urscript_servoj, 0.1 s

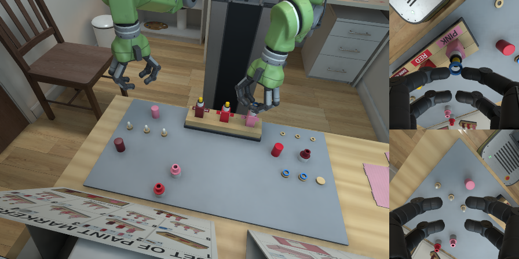R joints 11 -28 67 73 120 147 -26, 427 -268 914, 0 0 -100, -71 70 0, 29, tips 19 -22 130, 18 23 131, -18 22 130, -18 -22 130. L joints -19 -21 31 105 134 134 24, 397 71 874, 14 -12 -98, 60 80 -1, 13, tips 19 16 131, 18 -13 131, -18 -10 129, -18 10 129. Torso joints 751. Base. Camera 913 -11 1326, -65 -11 -76, -21 98 4
servoj([0.1995, -0.4850, 1.1766, 1.2732, 2.0992, 2.5707, -0.4619]) # right
rq_move(196) # right
set_thumb([0.019, -0.022, 0.130]) # right
set_index([0.018, 0.023, 0.131]) # right
set_middle([-0.018, 0.022, 0.130]) # right
set_ring([-0.018, -0.022, 0.130]) # right
servoj([-0.3352, -0.3612, 0.5423, 1.8393, 2.3380, 2.3408, 0.4164]) # left
rq_move(228) # left
set_thumb([0.019, 0.016, 0.131]) # left
set_index([0.018, -0.013, 0.131]) # left
set_middle([-0.018, -0.010, 0.129]) # left
set_ring([-0.018, 0.010, 0.129]) # left
set_torso([0.751])
set_base([0.000, 0.000, 0.0000])

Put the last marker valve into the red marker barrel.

set_index([0.018, 0.024, 0.130]) # right
servoj([-0.3383, -0.3585, 0.5111, 1.8435, 2.3659, 2.2887, 0.4495]) # left
rq_move(255) # left
set_thumb([0.019, 0.014, 0.130]) # left
set_index([0.018, -0.009, 0.129]) # left
set_base([0.000, 0.000, -0.0002])
